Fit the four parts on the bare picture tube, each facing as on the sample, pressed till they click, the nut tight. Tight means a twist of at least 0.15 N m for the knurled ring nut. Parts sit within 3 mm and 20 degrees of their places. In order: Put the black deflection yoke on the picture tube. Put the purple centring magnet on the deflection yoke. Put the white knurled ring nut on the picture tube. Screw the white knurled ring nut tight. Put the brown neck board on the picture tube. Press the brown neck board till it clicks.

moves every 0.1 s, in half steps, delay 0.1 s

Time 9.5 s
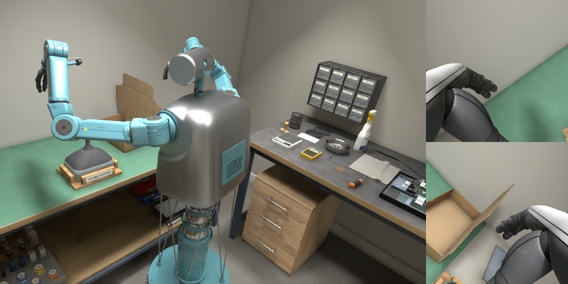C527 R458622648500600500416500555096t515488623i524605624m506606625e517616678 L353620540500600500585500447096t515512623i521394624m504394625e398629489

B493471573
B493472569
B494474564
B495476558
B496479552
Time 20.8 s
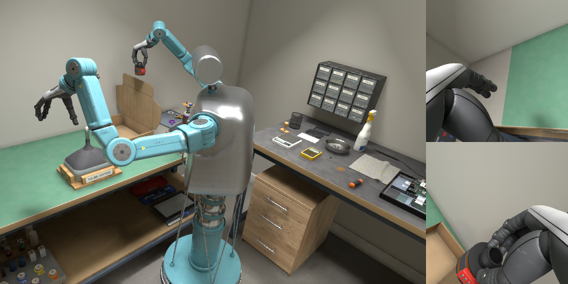C527 R411612666500600500410500543027t516523625i524567625m506563625e481606686 L383620493500600500599500488096t515512623i521394624m504394625e442629466

R464500400499502501500e459458456
R463498398499502501500e454460447
R464498397500502500500e453462440
R463498398500504500500e450472434
R464498400e450476429
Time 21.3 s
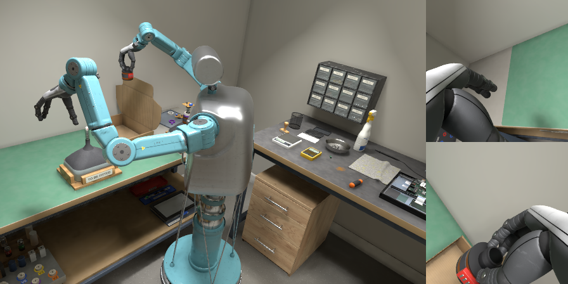C527 R402612638500600500411500546027t516523625i524567625m506563625e468596671 L383620493500600500599500488096t515512623i521394624m504394625e442629466

R464502400500502500500e461468425
R464506400500504500500e464470419
R464510400e462482415
R464522400499502501500
R466534404499502501500
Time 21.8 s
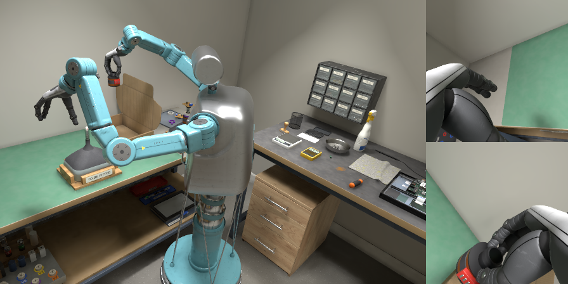C527 R393613614501600500412500548027t516523625i524567625m506563625e460591654 L383620493500600500599500488096t515512623i521394624m504394625e442629466

R467546411
R471554415500502500500
R472566422
R473574427500502500500
R476576433499502501500e484532439
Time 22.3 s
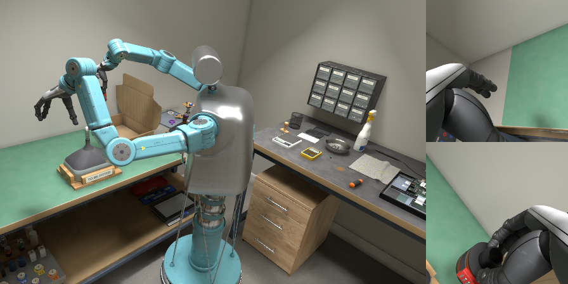C527 R385627590501600500413501550027t516523625i524567625m506563625e451597633 L383620493500600500599500488096t515512623i521394624m504394625e442629466

R478574438500502503500
R484560450
R489544464500502500500
R494522481
hold
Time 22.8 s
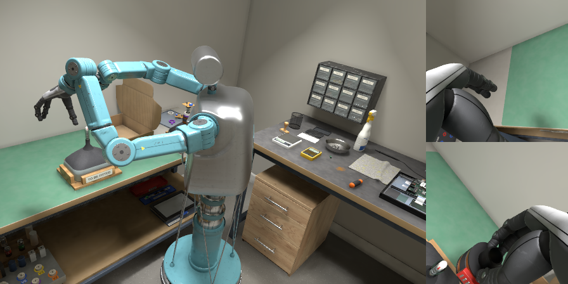C527 R379645574501600500414500552027t516523625i524567625m506563625e448606617 L383620493500600500599500488096t515512623i521394624m504394625e442629466

hold
hold
hold
R498500486499500501500
R496502469497498503500
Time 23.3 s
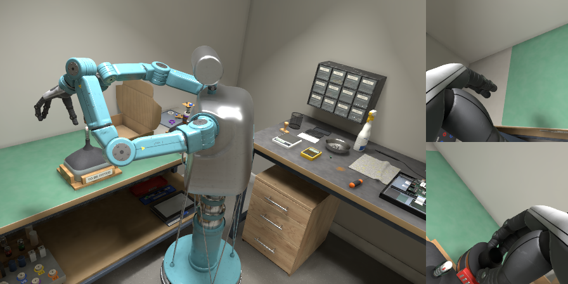C527 R379645574500600500414500552027t516523625i524567625m506563625e448606617 L383620493500600500599500488096t515512623i521394624m504394625e442629466

R494506462497498506500
R494508464497500506500
R497520479
R500530492
R500534497
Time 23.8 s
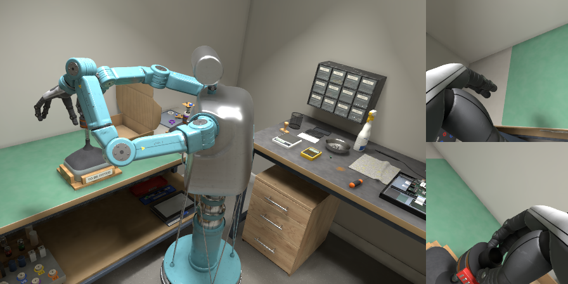C527 R378648566497600498414499551027t516523625i524567625m506563625e449608610 L383620493500600500599500488096t515512623i521394624m504394625e442629466

R500532500
R500536500
R500544500
R500558500
R499568501
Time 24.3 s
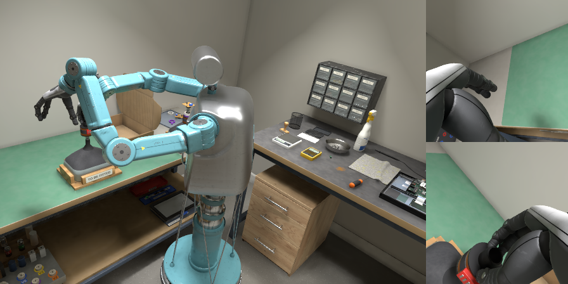C527 R378658566497600498414499551027t516523625i524567625m506563625e447614611 L383620493500600500599500488096t515512623i521394624m504394625e442629466

R499568501
R499560501
R500546500
R500534500
R500528500
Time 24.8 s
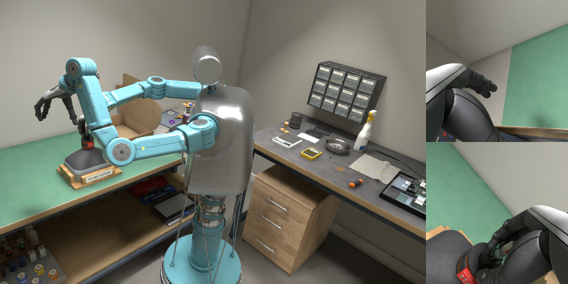C527 R378675566497600498414499551027t516523625i523567624m506563625e447624612 L383620493500600500599500488096t515512623i521394624m504394625e442629466

R501530501e501526504
R500532500
hold
hold
hold
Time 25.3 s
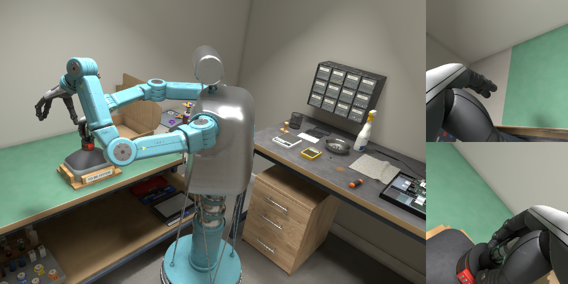C527 R378676566496600498414498551027t516522625i523566624m506562624e447625612 L384619493500600500599500488096t515512623i521394624m504394625e442629466

R500516500t500513497m500495499
R500504500t500511498i500501501m500495500
R500498500t500510498i500502500m500496500
R501490501t500509498
R501486501t499508498i500502500
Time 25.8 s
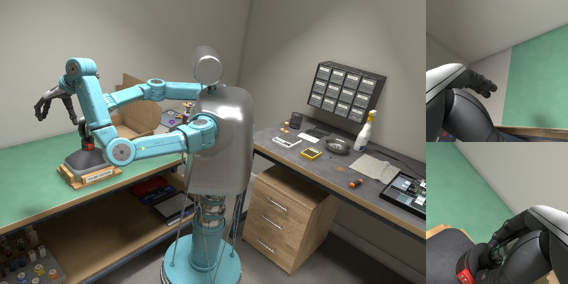C527 R378676566497600498414499551028t516522625i523567625m506562625e446625612 L383620493500600500599500488096t515512623i521394624m504394625e442629466

R501484499i500500501m500496499
Rt500503500i500500501
Rt500502500
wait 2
Rm500497499
R500496497t500501500m500499500
R500486497t500499500i500501500m500501500
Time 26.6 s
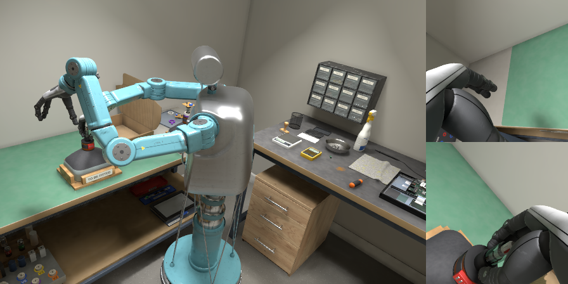C527 R378674566497600498414499551023t515527624i523568625m506562626e446624612 L383620493500600500599500488096t515512623i521394624m504394625e442629466

R500474500t500498500i500502500
R500454500t500497500i500503500m500501499
R500432503t500495500i500505500m500507500
R504412510t500490500i500510500m500515500
R509402519t500490500i500510500m500515500e505442517
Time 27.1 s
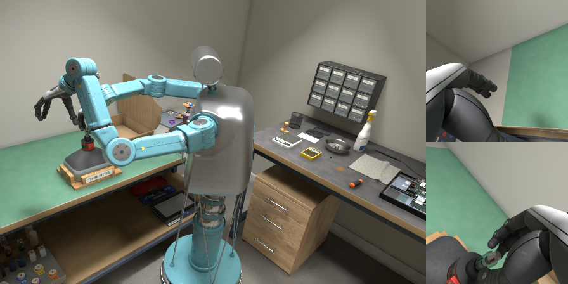C527 R378661566497600498414499551032t515523624i523572625m506567626e447617613 L383620493500600500599500488096t515512623i521394624m504394625e442629466

R518404538500510500500i500506500e506438530
R526410552501520499500e510436534
R531418564500522497500e512438543
R533422568500520497500e518438552
R535430576499518499500e517444560
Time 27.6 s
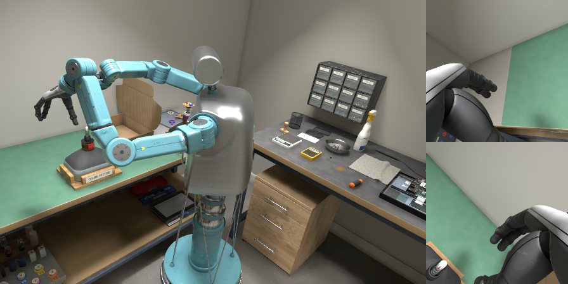C527 R384637579497600498421499562051t515514624i523580625m506580626e450600623 L383620493500600500599500488096t515512623i521394624m504394625e442629466

R539438581500516500500e524448570
R542452587501516499500e534446575
R544464592500518497500e538448574
R544478595500528497500e544450565
R546488597500536497500e549450556
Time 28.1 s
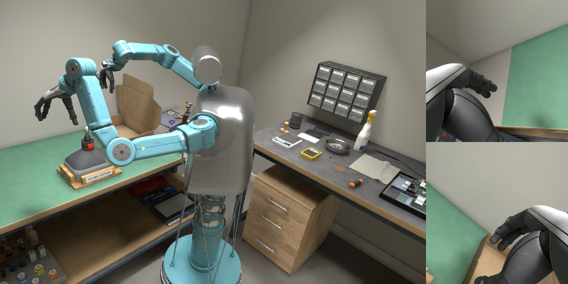C527 R395623602497600498433500574051t515514624i523580625m506580626e459585643 L383620493500600500599500488096t515512623i521394624m504394625e442629466

R547494598500532497500e556450555
R547498598500526497500e560456556
R547500598500524497500e556474560
R547500598501522499500
R547500598501522499500
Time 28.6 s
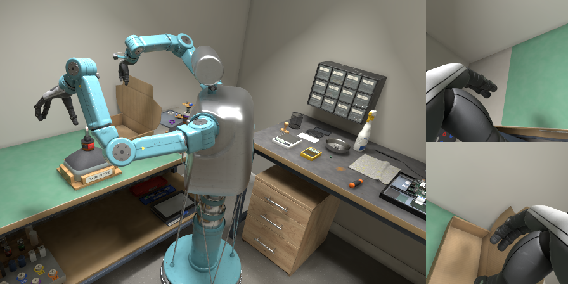C527 R408622628498600498455501589051t515514624i523580625m506580626e474577660 L383620493500600500599500488096t515512623i521394624m504394625e442629466

R547500598501522499500
R547500598501522499500e550510560
R547500598500522497500e553512557
R547500598500522497500e553518554
R547500598501522499500e550522552
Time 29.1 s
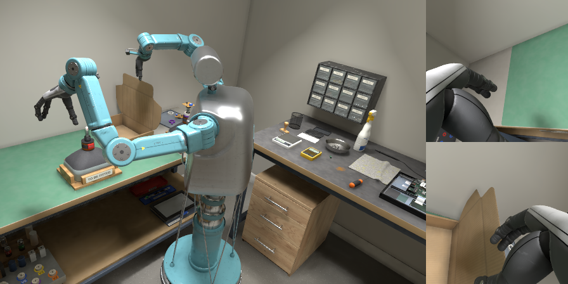C527 R420622655499600499474501597051t515514624i523580625m506580626e487581677 L383620493500600500599500488096t515512623i521394624m504394625e442629466

R547500598501522499500e550526549
R547498598501522499500e549528544
R547500598501522499500e547530539
R546502597501522499500e548530534
R546508597501526499500e546526529
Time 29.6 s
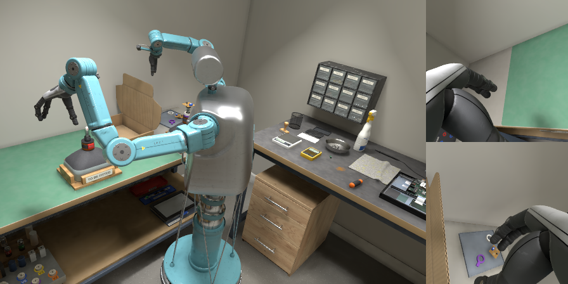C527 R433622682499600499495501600051t515514624i523580625m506580626e501589688 L383620493500600500599500488096t515512623i521394624m504394625e442629466

R546514597501528499500e546520523
R544530592501528499500e540526523
R542546587501528499500e536538524
R537564575501526499500
R530578565501522499500
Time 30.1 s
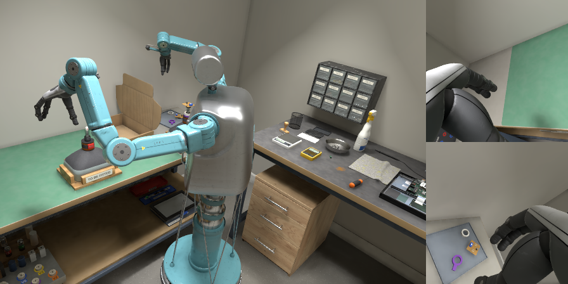C527 R445630707500600499520501598051t515514624i523580625m506580626e511598695 L383620493500600500599500488096t515512623i521394624m504394625e442629466

R523590552501520499500e516568523
R520598542503520500500e511572520
R520602536503520500500e509568516
R518602535500522500500e507552510
R517602533500522500500e504540507
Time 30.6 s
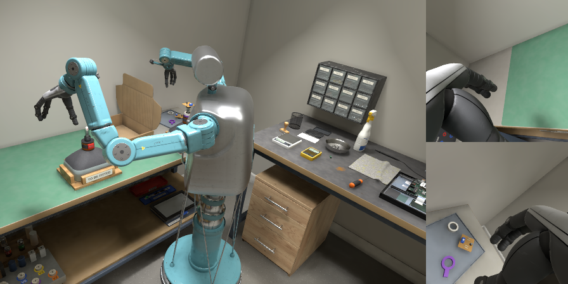C527 R451656719500600500539499592051t515514624i523580625m506580626e514615700 L383620493500600500599500488096t515512623i521394624m504394625e442629466

R514602533500522500500e498528504
R514602533501522499500e494522503
R516600532503522500500e487522501 Le499498501
R516600532501520501500
R516594532501520501500
